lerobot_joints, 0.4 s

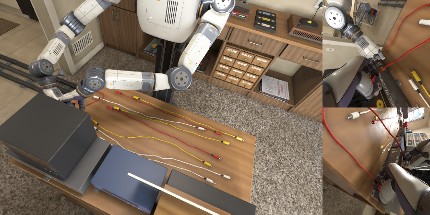R joints 27 46 -33 81 81 -53 -97, 600 -307 825, 53 -9 -84, 1 99 -11, 1, tips 18 35 107, 19 56 108, 6 46 63, -10 43 56, -22 42 50. L joints 53 -8 -64 65 37 -55 -41, 601 -196 900, 53 8 -84, 2 99 10, 1, tips 18 -34 106, 18 -57 108, 7 -45 62, -10 -43 56, -22 -42 51. Torso joints 751. Camera 900 251 1572, -60 -15 -79, -36 93 10
{"right_j1.pos": 27.1, "right_j2.pos": 45.9, "right_j3.pos": -33.3, "right_j4.pos": 81.2, "right_j5.pos": 80.9, "right_j6.pos": -52.9, "right_j7.pos": -97.4, "right_grip.pos": 1, "right_thumb_x.pos": 18.5, "right_thumb_y.pos": 35.2, "right_thumb_z.pos": 106.6, "right_index_x.pos": 18.6, "right_index_y.pos": 56.0, "right_index_z.pos": 107.7, "right_middle_x.pos": 6.4, "right_middle_y.pos": 45.5, "right_middle_z.pos": 62.9, "right_ring_x.pos": -10.1, "right_ring_y.pos": 43.3, "right_ring_z.pos": 55.7, "right_little_x.pos": -22.1, "right_little_y.pos": 41.8, "right_little_z.pos": 50.4, "left_j1.pos": 52.9, "left_j2.pos": -7.6, "left_j3.pos": -63.8, "left_j4.pos": 64.8, "left_j5.pos": 36.8, "left_j6.pos": -55.2, "left_j7.pos": -41.5, "left_grip.pos": 2, "left_thumb_x.pos": 17.8, "left_thumb_y.pos": -34.4, "left_thumb_z.pos": 106.4, "left_index_x.pos": 18.4, "left_index_y.pos": -56.9, "left_index_z.pos": 107.8, "left_middle_x.pos": 6.7, "left_middle_y.pos": -44.7, "left_middle_z.pos": 62.3, "left_ring_x.pos": -9.9, "left_ring_y.pos": -42.8, "left_ring_z.pos": 55.7, "left_little_x.pos": -21.9, "left_little_y.pos": -42.1, "left_little_z.pos": 50.5, "t1.pos": 751.1}

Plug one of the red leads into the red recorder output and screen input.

{"right_j1.pos": 27.5, "right_j2.pos": 45.7, "right_j3.pos": -33.5, "right_j4.pos": 80.8, "right_j5.pos": 80.8, "right_j6.pos": -53.1, "right_j7.pos": -97.4, "right_grip.pos": 0, "right_thumb_x.pos": 19.7, "right_thumb_y.pos": 41.0, "right_thumb_z.pos": 104.0, "right_index_x.pos": 19.7, "right_index_y.pos": 48.9, "right_index_z.pos": 102.8, "right_middle_x.pos": 6.4, "right_middle_y.pos": 45.4, "right_middle_z.pos": 62.4, "right_ring_x.pos": -10.2, "right_ring_y.pos": 43.5, "right_ring_z.pos": 55.6, "right_little_x.pos": -21.6, "right_little_y.pos": 41.4, "right_little_z.pos": 50.7, "left_j1.pos": 53.8, "left_j2.pos": -7.4, "left_j3.pos": -64.8, "left_j4.pos": 64.2, "left_j5.pos": 37.9, "left_j6.pos": -54.6, "left_j7.pos": -41.1, "left_grip.pos": 0, "left_thumb_x.pos": 18.2, "left_thumb_y.pos": -40.5, "left_thumb_z.pos": 103.3, "left_index_x.pos": 19.4, "left_index_y.pos": -50.0, "left_index_z.pos": 103.9, "left_middle_x.pos": 6.7, "left_middle_y.pos": -44.8, "left_middle_z.pos": 63.0, "left_ring_x.pos": -10.1, "left_ring_y.pos": -43.1, "left_ring_z.pos": 55.6, "left_little_x.pos": -21.5, "left_little_y.pos": -42.1, "left_little_z.pos": 50.5, "t1.pos": 750.8}
